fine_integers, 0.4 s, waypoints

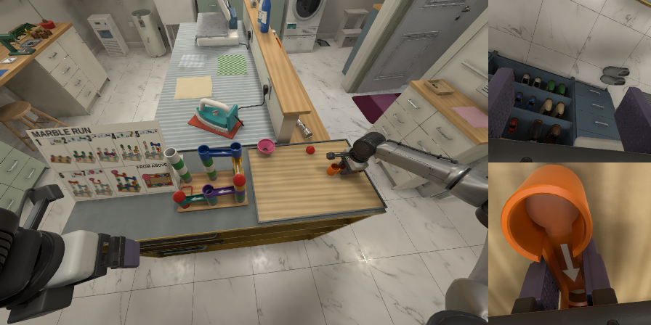R 435 -555 30, 0 0 -100, 98 -19 0, 23. L 300 205 339, 0 0 -100, 0 -100 0, 94. Base. Head -18 57. Camera 226 -21 655, 51 -17 -84, -31 -95 0
43539,-55455,3046,24232,19940,-46,2331,29951,20510,33879,31412,1,-13,9400,0,0,0,-3126,10032

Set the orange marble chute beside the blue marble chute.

43553,-55454,5076,24323,19824,-31,0,29984,20458,33896,31412,2,-11,9400,4,23,0,-3127,10030
